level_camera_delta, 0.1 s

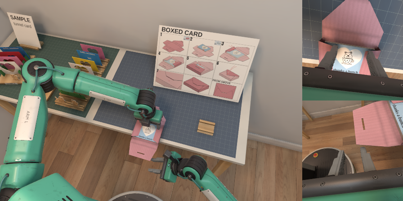R -48 929 227, -76 61 21, 27 0 96, 34. L -56 891 398, 3 100 -1, 95 -3 -30, 64. Base. Camera 914, -5 86 51, 100 6 0

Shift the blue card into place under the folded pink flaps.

R496502508500500501500 L500507500500500501501 B500500500
